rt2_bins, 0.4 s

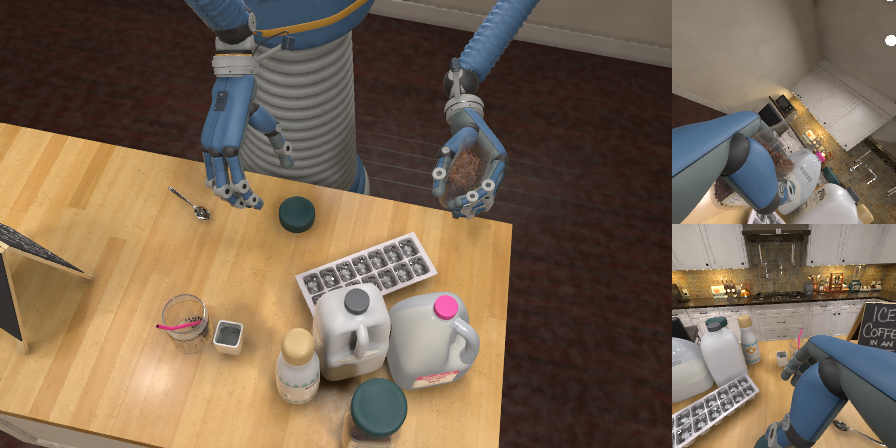R 549 -402 200, 47 24 -85, 41 -91 -2, 92, tips 26 16 198, 37 134 200, 7 134 200, -22 134 194. L 779 -95 193, 34 -93 -14, -94 -34 -2, 20, tips 27 -49 196, 37 -101 197, 8 -89 198, -22 -100 193. Camera 1205 -733 1246, -40 32 -86, 55 83 5

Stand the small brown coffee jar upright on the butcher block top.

0 163 184 163 133 117 143 101 128 128 128 128 128 128 128 128 128 128 128 128 128 128 128 128 128 128 247 128 128 128 128 128 128 128 128 128 128 128 128
